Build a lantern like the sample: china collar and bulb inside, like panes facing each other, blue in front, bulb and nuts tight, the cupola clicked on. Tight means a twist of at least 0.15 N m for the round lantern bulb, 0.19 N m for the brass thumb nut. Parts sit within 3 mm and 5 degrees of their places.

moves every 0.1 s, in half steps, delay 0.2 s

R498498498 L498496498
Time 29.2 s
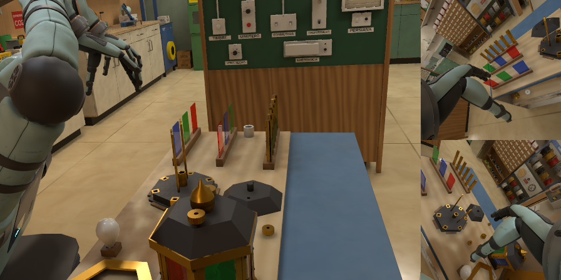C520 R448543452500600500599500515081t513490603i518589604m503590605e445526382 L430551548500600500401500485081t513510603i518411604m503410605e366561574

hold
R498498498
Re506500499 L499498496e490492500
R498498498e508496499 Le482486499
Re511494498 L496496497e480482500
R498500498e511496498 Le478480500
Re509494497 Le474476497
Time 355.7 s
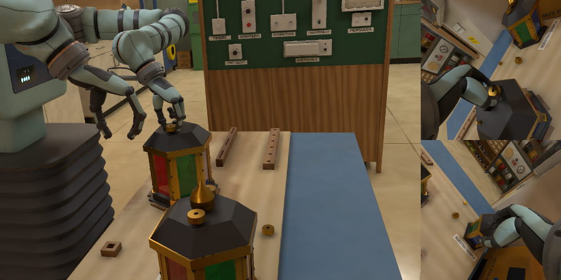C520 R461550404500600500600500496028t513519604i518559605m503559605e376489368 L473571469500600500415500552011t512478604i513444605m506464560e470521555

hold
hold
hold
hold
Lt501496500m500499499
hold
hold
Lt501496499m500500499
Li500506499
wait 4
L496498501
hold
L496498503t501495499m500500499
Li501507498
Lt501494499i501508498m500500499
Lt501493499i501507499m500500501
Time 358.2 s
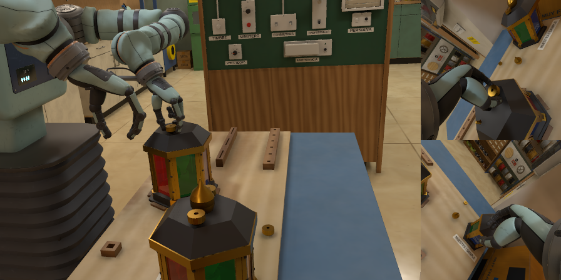C520 R461550404500600500600500496028t513519604i518559605m503559605e376489368 L472571469500600500415500552018t512481604i512439606m506463559e470521554

Lt500498500i500503500
L498498502t501493499i501507499m500500501
Lt501489499i501511499
Lt499490498i501511498m500500501
Li501509498
Lt498492498i503509498
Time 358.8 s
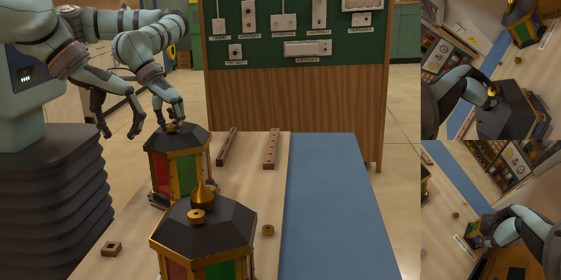C520 R461550404500600500600500496028t513519604i518559605m503559605e376489368 L472571469500600500415500552011t512477604i513444605m506463560e470521554

Lt497492498
Lt496491499i504509498m500499501
Lt496490499i504510498
Lt496489499i504511498
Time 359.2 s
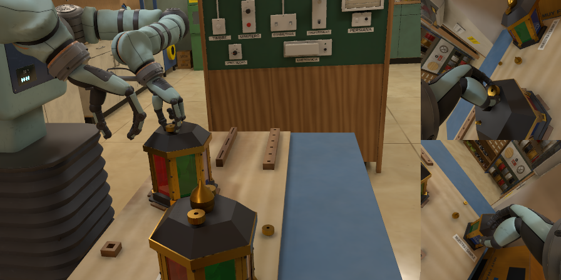C520 R461550404500600500600500496028t513519604i518559605m503559605e376489368 L472571469500600500415500552010t510476604i515444606m506463561e470521554

Lt497489499i503511498
Lt499489498i502511497
Lt496497499i503503499
Lt496500500i504500500
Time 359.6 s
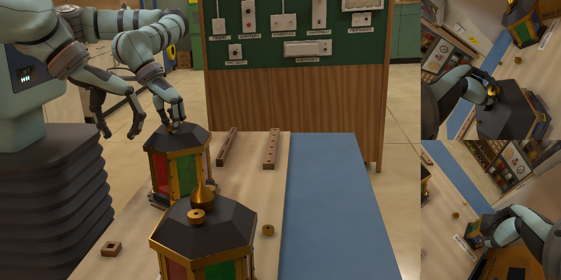C520 R461550404500600500600500496028t513519604i518559605m503559605e376489368 L472571469500600500415500552005t502473605i522448606m506462562e470521554

Lt495502500i504498500
Lt498503500i502496500
Lt503506500i496494500
Lt510508500i490493500
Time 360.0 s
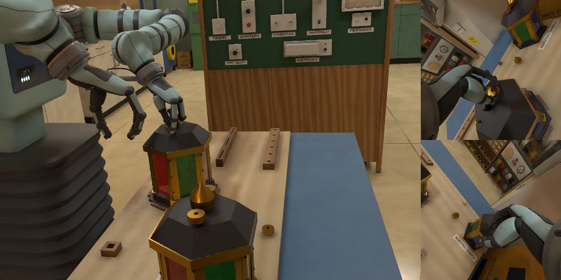C520 R461550404500600500600500496028t513519604i518559605m503559605e376489368 L472571469500600500415500552006t497473604i527448606m506462562e470521554

Lt514507500i487494500
Lt512503500i490498500
Lt507497499i495503499
Lt503491499i499509499
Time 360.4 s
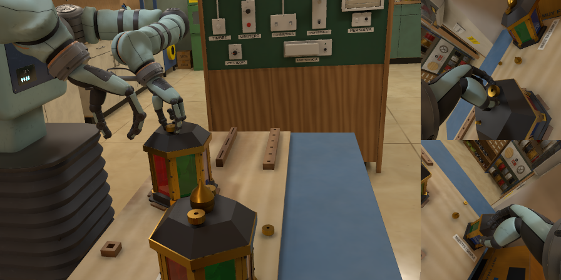C520 R461550404500600500600500496028t513519604i518559605m503559605e376489368 L472571469500600500415500552017t508481605i516440606m506462562e470521554

Lt501489498i500511498
Lt499492498
Lt498492498i502508498
Lt497492498i503509498
Lt496491498i504509498
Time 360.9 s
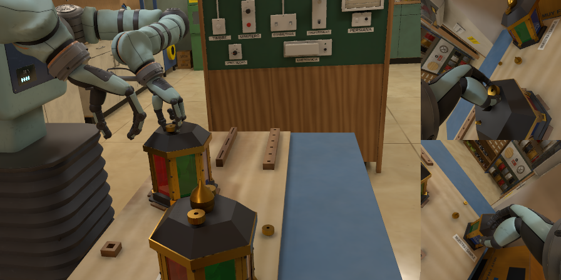C520 R461550404500600500600500496028t513519604i518559605m503559605e376489368 L472571469500600500415500552010t512476604i513444605m506462562e470521554

Lt496491499i504510498
Lt496490499i504510498
Lt496489499i503511498
Lt498488499i502511498
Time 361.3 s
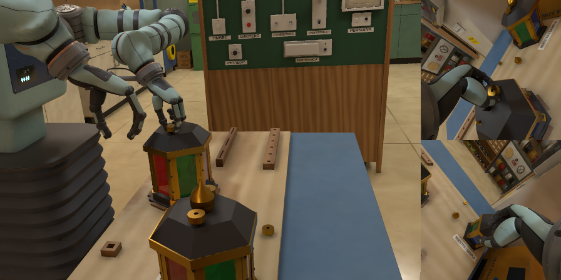C520 R461550404500600500600500496028t513519604i518559605m503559605e376489368 L472571469500600500415500552009t508476604i517445606m506462562e470521554

hold
Lt496499500i503501500
Lt495502499i505498499
hold
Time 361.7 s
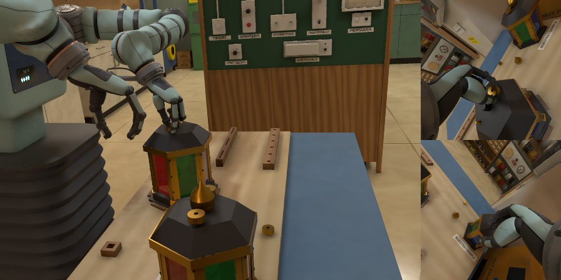C520 R461550404500600500600500496028t513519604i518559605m503559605e376489368 L472571469500600500415500552004t501472605i524449606m506462562e470521554

Lt500505500i499495500
Lt507507500i492493500
Lt513508500i487493500
Lt513506500i488495500
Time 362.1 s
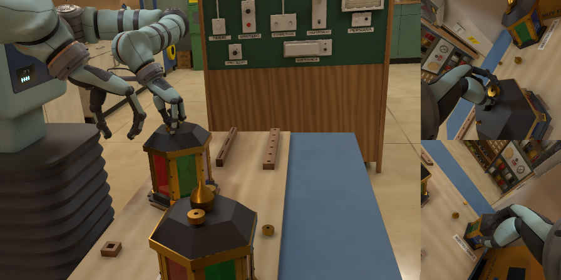C520 R461550404500600500600500496028t513519604i518559605m503559605e376489368 L472571469500600500415500552007t497474604i527447605m506462562e470521554

Lt509500500i493501500
Lt504493499i497507499
Lt502489498i500511498
Lt499490498i501510498
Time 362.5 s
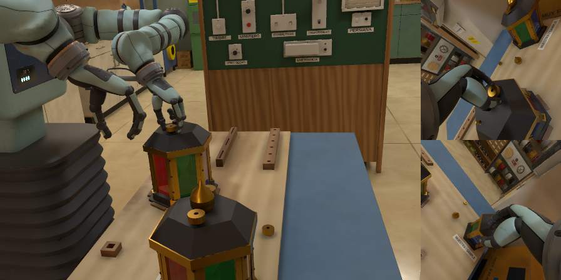C520 R461550404500600500600500496028t513519604i518559605m503559605e376489368 L472571469500600500415500552017t511481604i513440606m506462562e470521554

Lt498492498
Lt498492498i503508498
Lt497492498i504509498
Lt496491498i504509498
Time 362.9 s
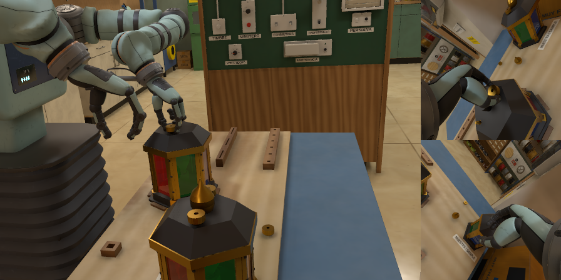C520 R461550404500600500600500496028t513519604i518559605m503559605e376489368 L472571469500600500415500552010t511476604i513445605m506462562e470521554

Lt496490499i504510498
Lt496489499i503510498
Lt497489499i503511498
Lt499489499i501511498
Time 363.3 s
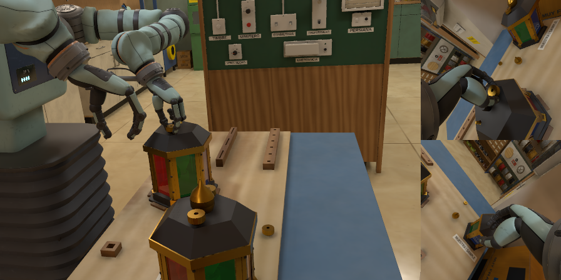C520 R461550404500600500600500496028t513519604i518559605m503559605e376489368 L472571469500600500415500552008t506475604i519446606m506462562e470521554

Lt496498500i503502500
Lt496501500i504499500
Lt495502500i504498500
Lt498504500i501496500
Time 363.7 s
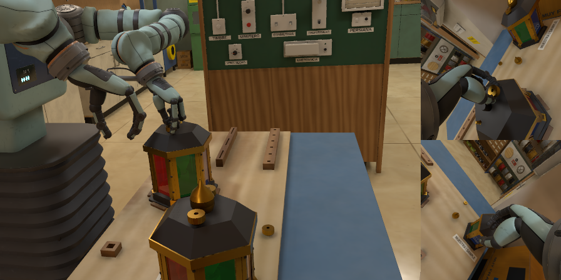C520 R461550404500600500600500496028t513519604i518559605m503559605e376489368 L472571469500600500415500552004t500472605i525449606m506462562e470521554

Lt505506500i496494500
Lt511507500i489493500
Lt514506500i487494500
Lt510502499i490499499
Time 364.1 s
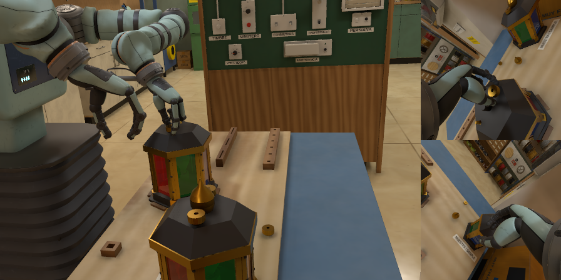C520 R461550404500600500600500496028t513519604i518559605m503559605e376489368 L472571469500600500415500552011t500477605i524444606m506462562e470521554

Lt506496499i496505499
Lt502491498i499510498
Lt501490498i500510498
Lt498492499i501509499
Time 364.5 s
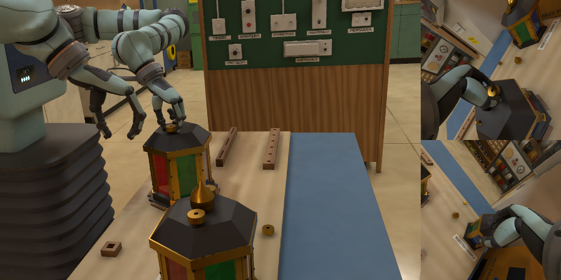C520 R461550404500600500600500496028t513519604i518559605m503559605e376489368 L472571469500600500415500552013t512478604i513443605m506462562e470521554

Li502508499
Lt497492498i503508498
Lt497491498i505509498
Lt496490498
Lt496490499i504510498
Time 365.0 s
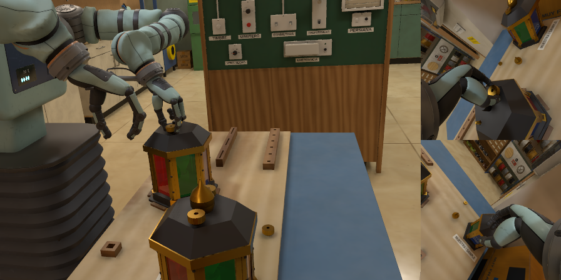C520 R461550404500600500600500496028t513519604i518559605m503559605e376489368 L472571469500600500415500552010t510476604i514445606m506462562e470521554

Lt497489499i503511498
Lt498489499
Lt500489498i500510497
Lt496499500i504501500
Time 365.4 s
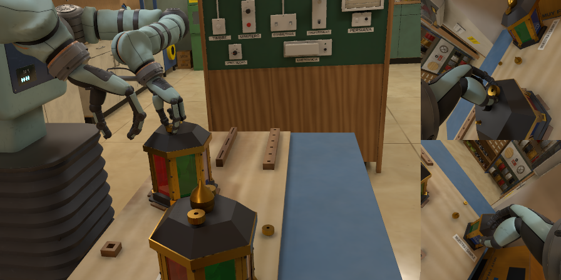C520 R461550404500600500600500496028t513519604i518559605m503559605e376489368 L472571469500600500415500552007t504474605i521447606m506462562e470521554

Lt495502500i505498500
Lt496503500i503497500
Lt502506500i498494500
Lt509507500i492493500
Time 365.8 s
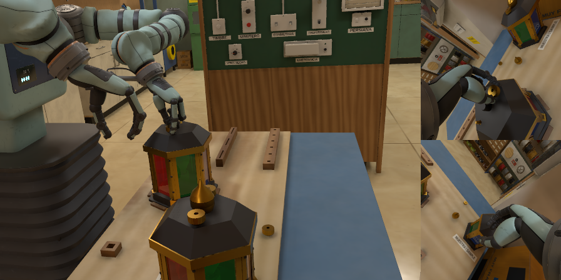C520 R461550404500600500600500496028t513519604i518559605m503559605e376489368 L472571469500600500415500552004t498472605i526449606m506462562e470521554

Lt513507500i487493500
Lt512504499i489497499
Lt507499499i493502499
Lt504493499i498508499
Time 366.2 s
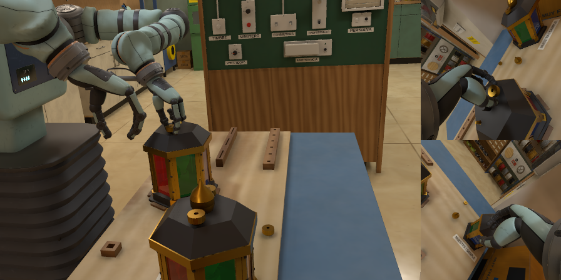C520 R461550404500600500600500496028t513519604i518559605m503559605e376489368 L472571469500600500415500552015t505479605i519441606m506462562e470521554

Lt502490499i500511499
Lt499491499
Lt498492498i502508498
Lt498492498i503508498
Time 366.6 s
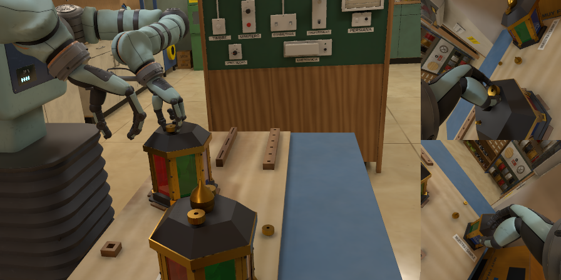C520 R461550404500600500600500496028t513519604i518559605m503559605e376489368 L472571469500600500415500552011t512477604i513444605m506462562e470521554

Lt497492498i504509498
Lt496491498i504509498
Lt496490499i504510498
Lt496489499i503511498
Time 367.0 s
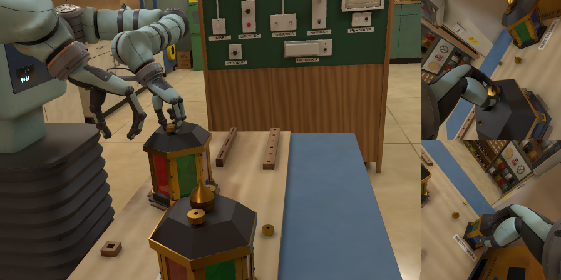C520 R461550404500600500600500496028t513519604i518559605m503559605e376489368 L472571469500600500415500552010t510476604i515445606m506462562e470521554

Lt497489499i502511498
Lt500489498
Lt496498500i503502500
Lt495501500i504499500
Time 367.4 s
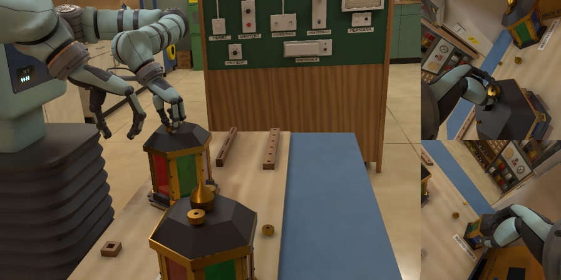C520 R461550404500600500600500496028t513519604i518559605m503559605e376489368 L472571469500600500415500552006t502473605i522448606m506462562e470521554

Lt495502500i504498500
Lt500505499i501495499
Lt507507500i495493500
Lt513508500i489493500
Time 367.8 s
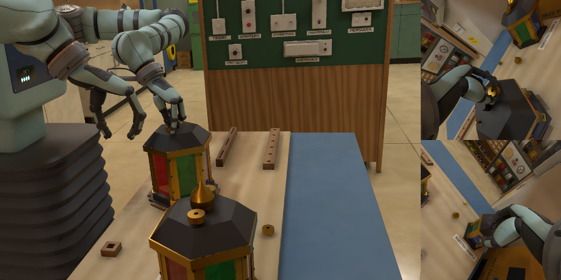C520 R461550404500600500600500496028t513519604i518559605m503559605e376489368 L472571469500600500415500552006t497473605i527448606m506462562e470521554

Lt513506500i487495500
Lt509501499i491500499
Lt505495499i496506499
Lt502490498i499510498
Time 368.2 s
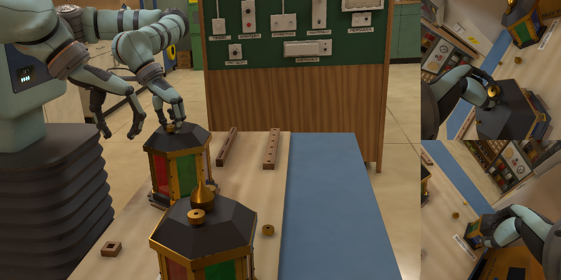C520 R461550404500600500600500496028t513519604i518559605m503559605e376489368 L472571469500600500415500552017t508481605i517440606m506462562e470521554

Lt499490498i501510498
hold
Lt498492499i503508499
Lt497492499
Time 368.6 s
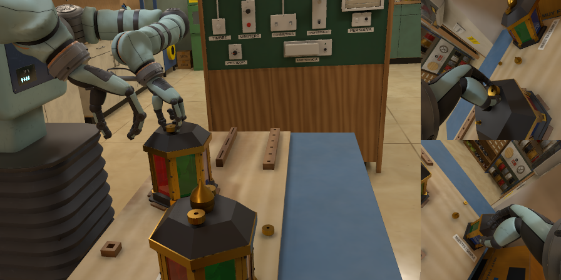C520 R461550404500600500600500496028t513519604i518559605m503559605e376489368 L472571469500600500415500552010t512476604i513445605m506462562e470521554

Lt496491499i504509498
Lt496490498i504510497
Lt496489498i504511497
Lt497489499i503511498
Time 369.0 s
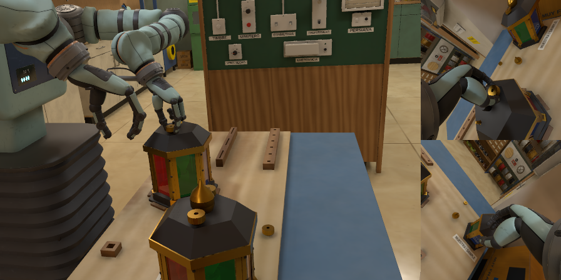C520 R461550404500600500600500496028t513519604i518559605m503559605e376489368 L472571469500600500415500552009t508475604i517445606m506462562e470521554

Lt499489499
Lt496497500i503503500
Lt496500500i504500500
Lt495502500i505498500
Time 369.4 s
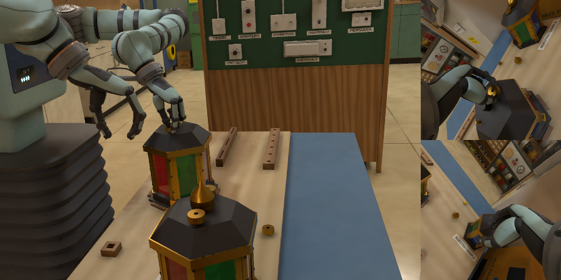C520 R461550404500600500600500496028t513519604i518559605m503559605e376489368 L472571469500600500415500552004t501472605i523449606m506462562e470521554

L498498502t498503500i502497500
Lt503506500i496494500
Lt510507500i490493500
Lt514507500i487494500
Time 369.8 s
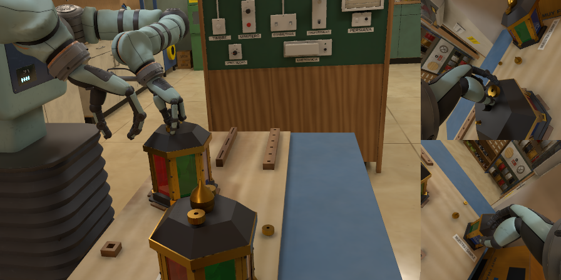C520 R461550404500600500600500496028t513519604i518559605m503559605e376489368 L472572469500600500415500552007t497474605i527446606m506462562e470521554

Lt511503499i490498499
Lt506498499i494504499
Lt503492499i499509499
Lt501489498i500511498
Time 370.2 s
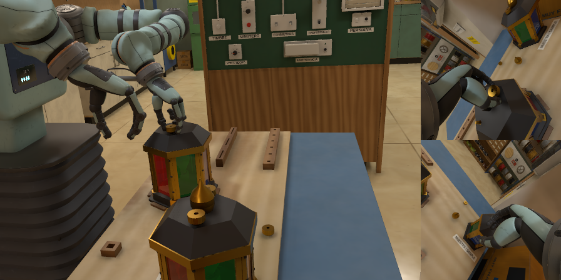C520 R461550404500600500600500496028t513519604i518559605m503559605e376489368 L472572469500600500415500552016t511480604i514441606m506462562e470521554

Lt499491498i501509498
Lt498492498i502508498
Lt497492498i503508498
Lt497491498i504509498
Lt496491499i505509498
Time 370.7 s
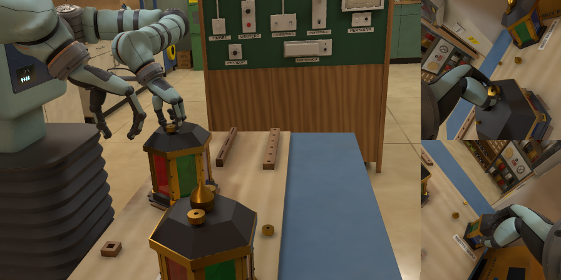C520 R461550404500600500600500496028t513519604i518559605m503559605e376489368 L472572469500600500415500552010t511476604i513445605m506462562e470521554

Lt496490499i504510498
Lt497489499i504511498
Lt498489499
Lt500489499i501510498
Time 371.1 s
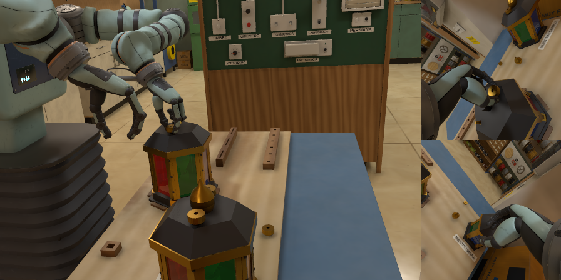C520 R461550404500600500600500496028t513519604i518559605m503559605e376489368 L472571469500600500415500552008t506475604i519446606m506462562e470521554

Lt496499500i503501500
Lt495502500i504498500
Lt496503500i503497500
Lt501505500i499495500
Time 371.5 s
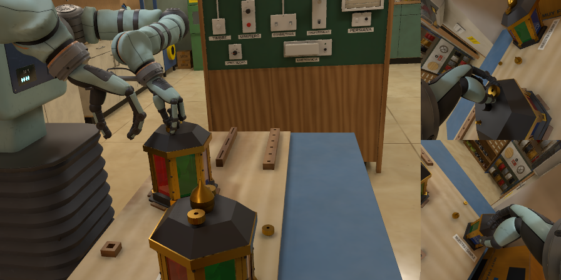C520 R461550404500600500600500496028t513519604i518559605m503559605e376489368 L472571469500600500415500552003t500472605i525450606m506462562e470521554

Lt508507500i493493500
Lt513507500i488493500
Lt513506499i488495500
Lt508500499i492501499
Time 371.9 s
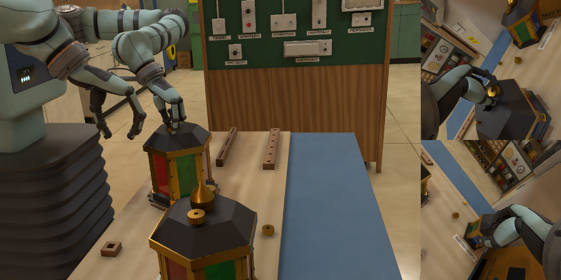C520 R461550404500600500600500496028t513519604i518559605m503559605e376489368 L472572469500600500415500552011t500476605i525444606m506462562e470521554

Lt504494499i497507499
Lt502489498i500511498
Lt499490498i501510498
hold
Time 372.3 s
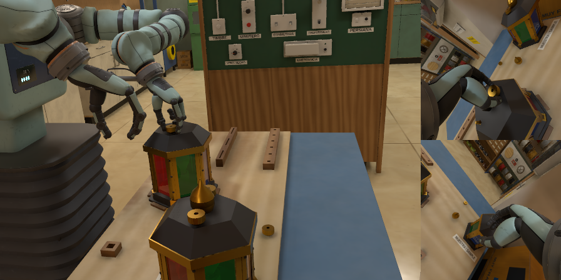C520 R461550404500600500600500496028t513519604i518559605m503559605e376489368 L472572469500600500415500552014t512479604i513443605m506462562e470521554

Lt497492498i502508498
Lt497492498i504509498
Lt496491498i505509498
Lt496490499i505510498
Lt496489499i503510498
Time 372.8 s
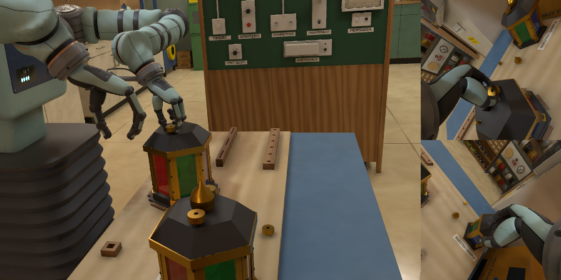C520 R461550404500600500600500496028t513519604i518559605m503559605e376489368 L472572469500600500415500552010t510476604i515445605m506462562e470521554

Lt497489499i502511498
Lt499489499
Lt496498500i503502500
Lt496500500i504499500
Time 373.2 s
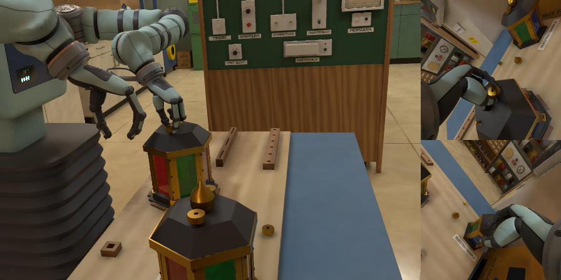C520 R461550404500600500600500496028t513519604i518559605m503559605e376489368 L472571469500600500415500552006t503474604i522448606m506462562e470521554

Lt495502500i504498500
Lt499504500i502496500
Lt505507500i496494500
Lt511507500i489493500
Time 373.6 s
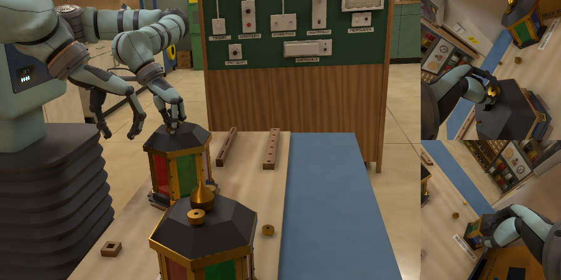C520 R461550404500600500600500496028t513519604i518559605m503559605e376489368 L472572469500600500415500552005t497473605i527448606m506462562e470521554

Lt514506500i487494500
Lt510502499i490499499
Lt505496499i495505499
Lt502491498i499510498
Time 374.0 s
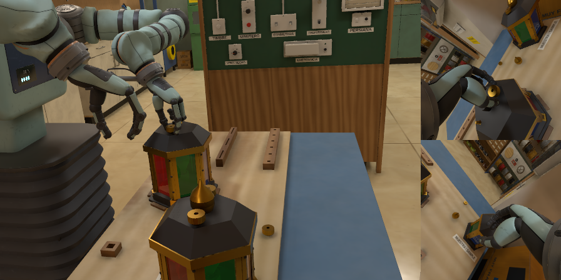C520 R461550404500600500600500496028t513519604i518559605m503559605e376489368 L472572469500600500415500552016t507480605i518440606m506462562e470521554

Lt502490498i501510498
Lt499492499i502509499
Lt498492499
Lt497492498i503508498
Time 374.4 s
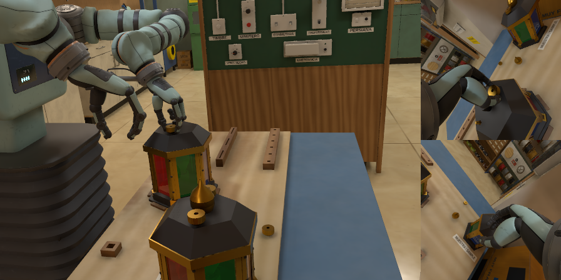C520 R461550404500600500600500496028t513519604i518559605m503559605e376489368 L472572469500600500415500552011t512477604i513445605m506462562e470521554

Lt497491498i504509498
Lt496490498i505510497
Lt496490499i504510498
Lt497489499i503511498
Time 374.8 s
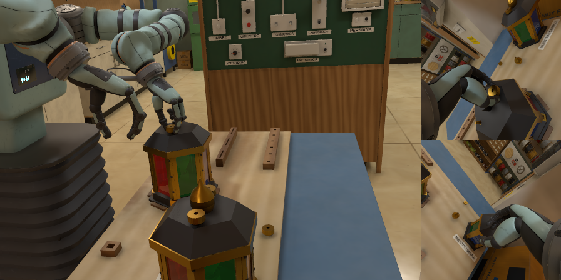C520 R461550404500600500600500496028t513519604i518559605m503559605e376489368 L472571469500600500415500552009t508476604i517445606m506462562e470521554

Lt499489499
Lt500489499i499510498
Lt496499500i503500500
Lt495502500i505498500
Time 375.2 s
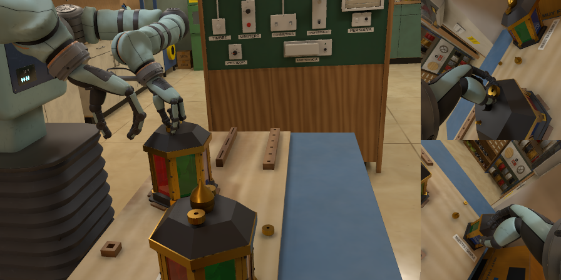C520 R461550404500600500600500496028t513519604i518559605m503559605e376489368 L472571469500600500415500552004t501472604i523449606m506462562e470521554

Lt497503500i504497500
L498498502t502506500i498494500
Lt509507500i491493500
Lt513507499i487493499
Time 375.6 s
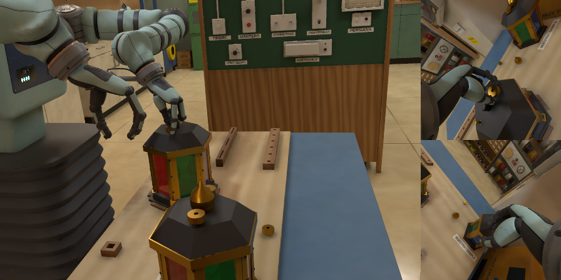C520 R461550404500600500600500496028t513519604i518559605m503559605e376489368 L472572469500600500415500552007t497474605i528447606m506462562e470521554

Lt512504499i489497499
Lt507499499i493502499
Lt504493499i498508499
Lt502490499i500511499
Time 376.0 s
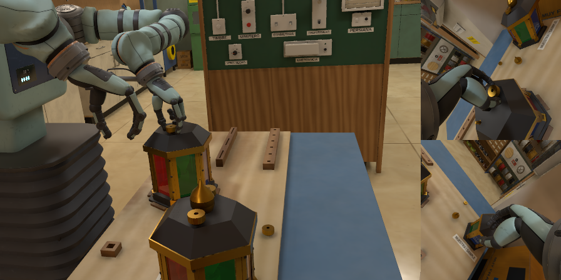C520 R461550404500600500600500496028t513519604i518559605m503559605e376489368 L472572469500600500415500552016t511480604i514440605m506462562e470521554

Lt499491499i501509499
Li502508498
Lt498492498i503508498
Lt497491498i504509498
